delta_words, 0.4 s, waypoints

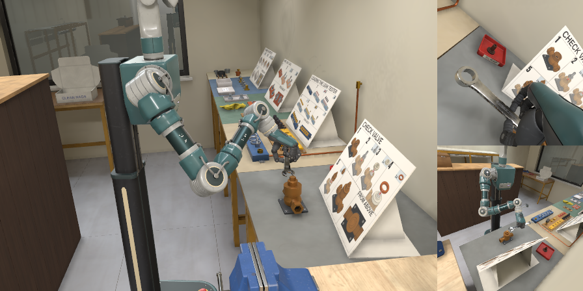R 214 580 1345, 0 99 -11, 99 -1 -10, 6, tips 18 32 106, 18 60 108, 7 45 63, -10 42 56, -22 41 51. Base. Camera 684, -2 34 94, 100 6 0

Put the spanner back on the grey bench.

R up 6 away 6 tipaway 1 close 6t501509495i502489494m500500500r500500500l500500501 B500500500
